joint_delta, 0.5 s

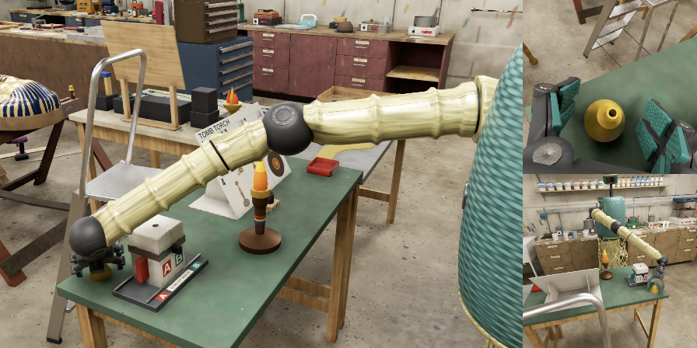R joints 84 -12 48 37 75 69 109, 1011 78 32, 47 -48 -74, -71 -70 1, 86. Torso joints 806. Camera 218 790 733, 39 -83 -41, -90 -43 1

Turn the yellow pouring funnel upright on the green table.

R502502500505499498504460
